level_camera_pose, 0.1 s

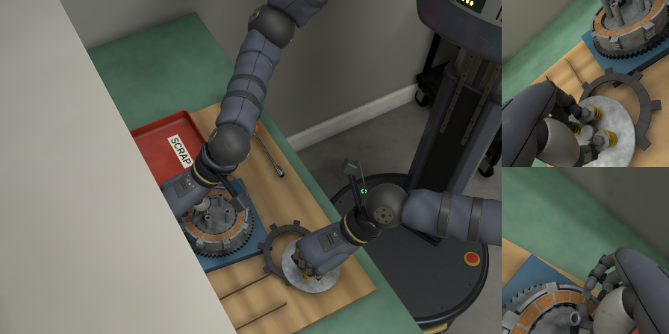R -127 1059 596, 1 100 3, -93 2 -37, 9, tips 17 29 107, 18 63 108, 6 44 65, -10 41 59, -22 41 53. L 116 1076 528, -3 100 8, 94 0 35, 13, tips 15 -27 124, 15 -65 125, 7 -44 68, -10 -41 60, -22 -40 54. Base. Camera 1117, 0 82 57, 100 0 0
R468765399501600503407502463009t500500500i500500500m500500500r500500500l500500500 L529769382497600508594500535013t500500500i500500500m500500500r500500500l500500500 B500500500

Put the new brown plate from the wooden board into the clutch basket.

R468765399502600503407502463009t500499500i500501500r500499500 Li500500501r500500499
